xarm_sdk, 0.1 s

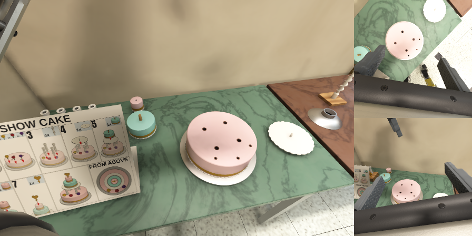R 258 -308 556, 76 63 -16, 65 -73 22, 110. L 479 -24 554, 31 -17 -94, -50 -87 0, 97. Base. Head 18 46. Camera 116 24 573, 66 21 -72, 31 -95 0
right.set_servo_cartesian([258.5, -308.3, 556.2, 126.1, -74.3, 94.6])
right.set_gripper_position(850)
left.set_servo_cartesian([478.6, -24.0, 553.8, -179.8, -20.5, -29.8])
left.set_gripper_position(747)
base.move(0.0, 0.0, 0.0)
head.move(18.0, 46.2)

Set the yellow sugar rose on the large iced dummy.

right.set_servo_cartesian([258.3, -308.0, 556.4, 126.1, -74.2, 94.6])
left.set_servo_cartesian([475.8, 0.1, 536.8, -180.1, -20.1, -24.7])
left.set_gripper_position(438)
head.move(18.0, 46.1)
